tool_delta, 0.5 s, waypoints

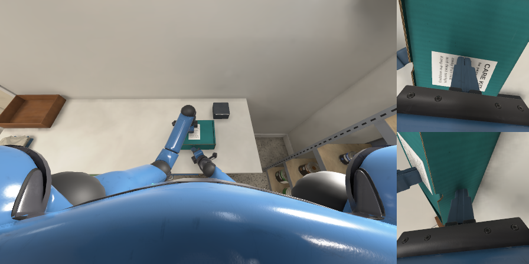R -33 830 295, -41 58 71, 28 82 -50, 0. L -51 784 406, 0 100 2, 0 -2 100, 0. Base. Head 0 63. Camera 897, 0 89 46, 100 0 0

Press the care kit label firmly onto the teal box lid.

R500499501500500500503 L501459504502500500505 B500500500
